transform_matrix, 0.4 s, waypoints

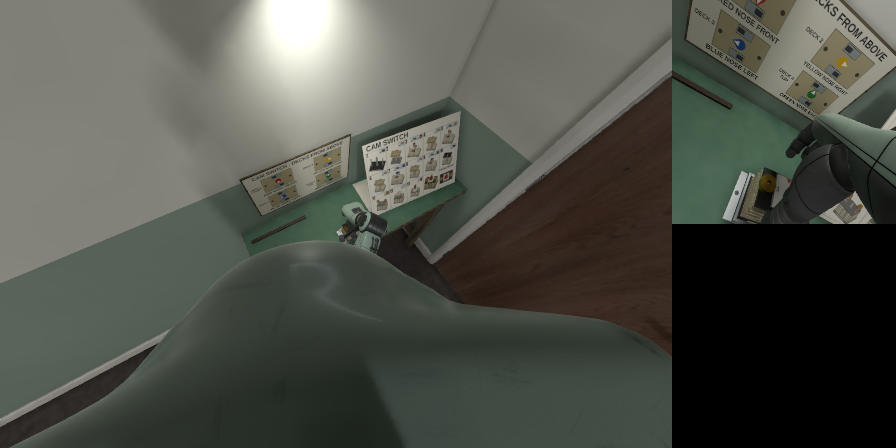R 502 -163 101, 3 0 -100, 99 11 3, 73, tips 20 -9 148, 19 114 150, 8 52 89, -14 48 79. Camera 92 -14 965, 44 -10 -89, -22 -98 0
matrix: -0.106 0.994 0.026 0.502 0.994 0.106 0.001 -0.163 -0.002 0.026 -1.000 0.101; gripper: 0.073; thumb: 0.020 -0.009 0.148; index: 0.019 0.114 0.150; middle: 0.008 0.052 0.089; ring: -0.014 0.048 0.079

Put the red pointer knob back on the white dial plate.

matrix: 0.132 0.991 0.018 0.503 0.991 -0.132 -0.001 -0.222 0.002 0.018 -1.000 0.115; gripper: 0.052; thumb: 0.019 0.005 0.148; index: 0.019 0.097 0.150
